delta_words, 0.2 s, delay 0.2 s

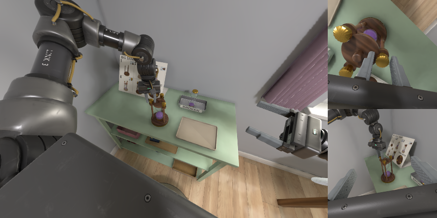R 285 266 201, -76 7 65, 64 -8 76, 110. L -75 448 460, 0 100 0, -100 0 -8, 32. Camera 1450, 0 75 66, 100 0 0

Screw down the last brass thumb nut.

R right 0 L right 0 ccw 11 open 7
